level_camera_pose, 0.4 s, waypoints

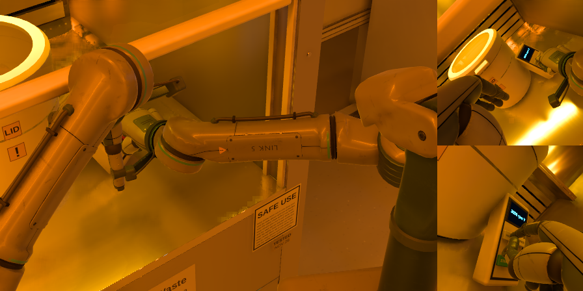R -170 843 1013, -25 90 36, -51 -44 74, 0, tips 33 78 94, 29 110 116, 6 29 74, -8 26 68, -19 28 64. L -167 654 770, 0 100 0, 55 0 -83, 93, tips 15 10 122, 21 -103 119, 4 -105 123, -13 -106 119, -28 -102 98. Camera 1835, 0 63 77, 100 0 0
R458711503475590536449456574000t500500500i500500500m500500500r500500500l500500500 L458663443500600500555500417093t500500500i500500500m500500500r500500500l500500500

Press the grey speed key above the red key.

R463708509475590535448457574000m500500501l501500500
